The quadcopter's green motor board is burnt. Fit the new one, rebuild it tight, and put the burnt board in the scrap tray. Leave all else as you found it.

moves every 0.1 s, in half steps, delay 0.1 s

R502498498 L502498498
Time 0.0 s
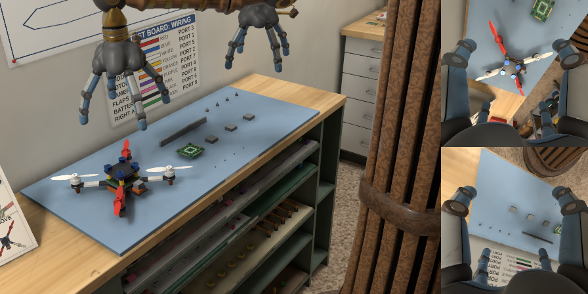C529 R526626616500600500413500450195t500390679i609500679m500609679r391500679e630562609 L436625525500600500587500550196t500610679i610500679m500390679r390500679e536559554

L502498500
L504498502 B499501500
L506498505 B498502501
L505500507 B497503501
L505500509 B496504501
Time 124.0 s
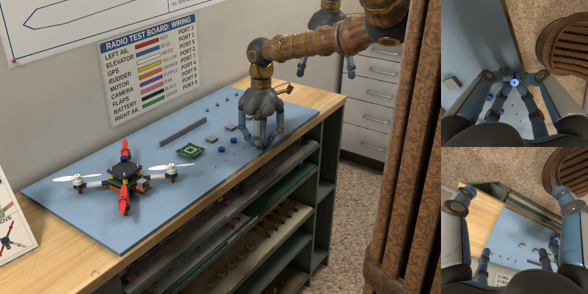C529 R581635619500600500417500444195t500390679i609500679m500609679r391500679e670576565 L525677570500600500598500479020t500518679i519501679m501479680r479500680e587567495

Lt500506500i506499500m499495499
L500498498m500499500
hold
L500494498
L500488498
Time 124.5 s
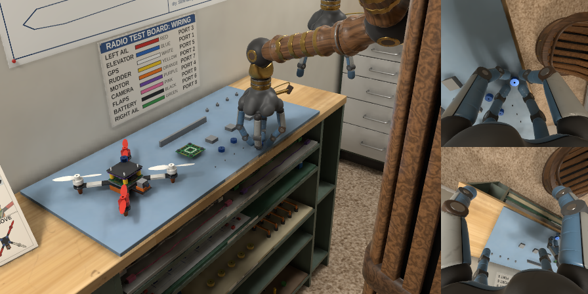C529 R581635619500600500417500444195t500390679i609500679m500609679r391500679e670576565 L525677570500600500598500479032t500525679i525500679m500474679r475500679e587567495

L500478498
L496470496500502500500
L489458491500510500500
L475456486500520500500
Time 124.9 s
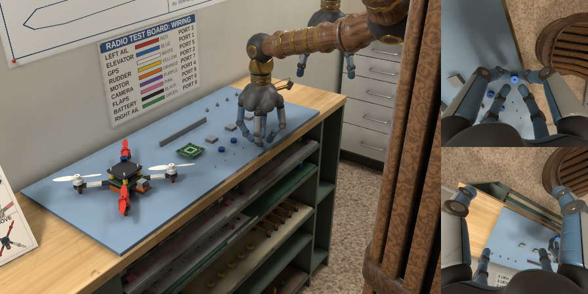C529 R581635619500600500417500444195t500390679i609500679m500609679r391500679e670576565 L525673570500600501598500478031t500525679i525500679m500474679r474500679e589566495

L450468475500536500500
L429482463498552500500
L416488458500568500500e454542494
L414488458500578500500e449548487
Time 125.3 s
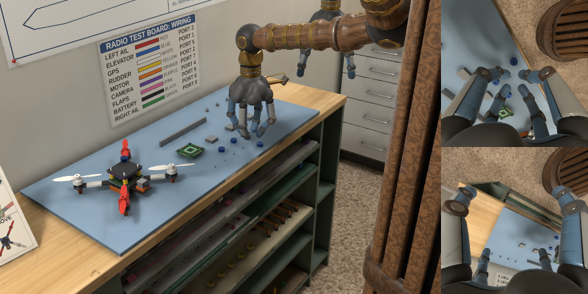C529 R581635619500600500417500444195t500390679i609500679m500609679r391500679e670576565 L515666566500600500589500453031t500525679i525500679m500474679r474500679e587569494

L416488458500586500500e442554480
L420488458500590500500e436556478
L420488458500590500500e432554474
L418488458500592500500e424554473
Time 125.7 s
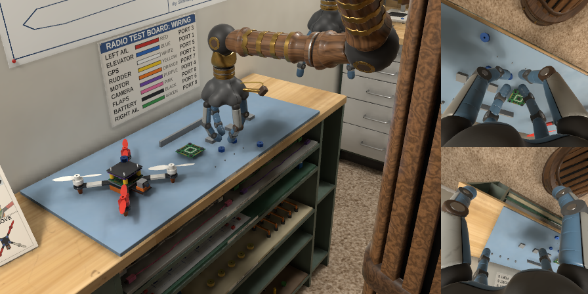C529 R581635619500600500417500444195t500390679i609500679m500609679r391500679e670576565 L495663556500600500535500406031t500525679i525500679m500474679r474500679e572584487

L416488458500594500500e420552470
L416488458502594500500e418548470
L417488460502592498500e418540470
L419488460502590500500e420532474
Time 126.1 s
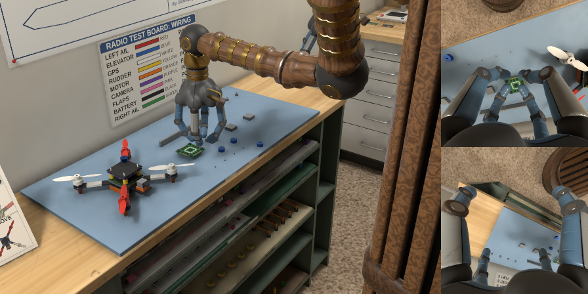C529 R581635619500600500417500444195t500390679i609500679m500609679r391500679e670576565 L479661549500600500474500403031t500525679i525500679m500474679r474500679e559592482

L419488460502590500500e424526477
L421488461502588500500e427520481
L423488461502586500500e433514486
L423490461502584500500e439508490
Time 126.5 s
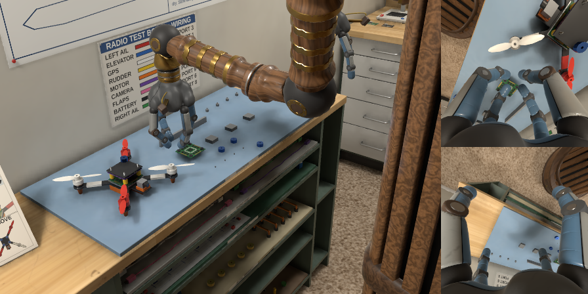C529 R581635619500600500417500444195t500390679i609500679m500609679r391500679e670576565 L459658540501600500414500449031t500525679i525500679m500474679r474500679e538599475

L423492461502584500500e442504495
L423492463502582502500e446502499
L423492461502576502500e448500501
L433494466502562502500e453496504
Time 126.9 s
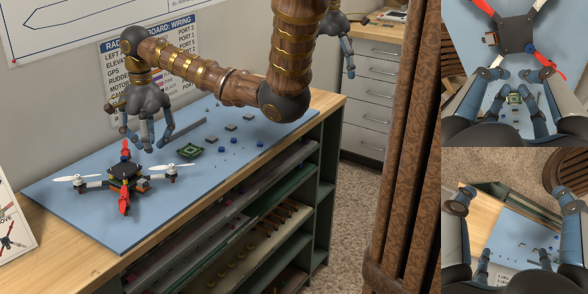C529 R581635619500600500417500444195t500390679i609500679m500609679r391500679e670576565 L444656533501600500400501502031t500525679i525500679m500474679r474500679e529600475

L456496476502540502500
L473498485502524502500e476500496
L479496488500516502500e469506483
L479496488500514500500e457510468
